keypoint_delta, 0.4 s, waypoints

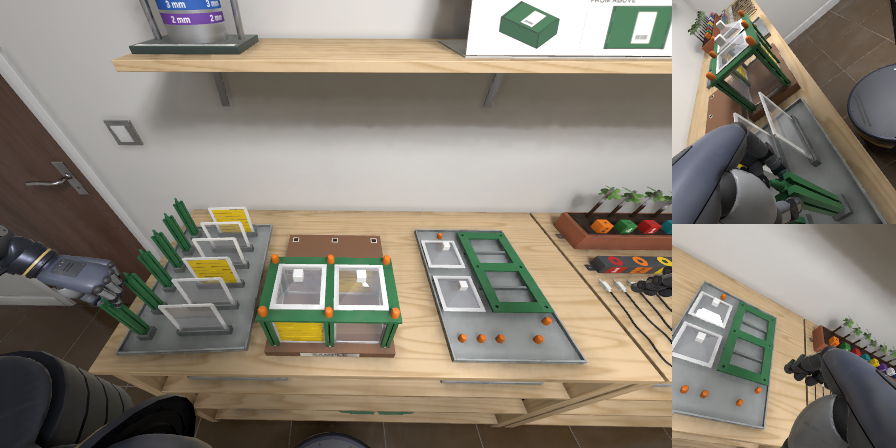R 467 343 155, 0 100 0, 31 0 95, 96, tips 15 -12 123, 21 106 124, 4 106 125, -13 107 122, -28 104 102. L -508 518 277, 0 100 0, -100 0 -4, 6, tips 15 -32 124, 16 -61 125, 6 -44 70, -10 -40 62, -21 -40 56. Base. Head 18 44. Camera 693, 0 70 72, 100 0 0

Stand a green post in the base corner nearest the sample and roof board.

R500500500t500500500r500500500l500500500 L508439507507500501495500500t504467484i506533483m500500496r500500497l500500497 B500500500 E500500
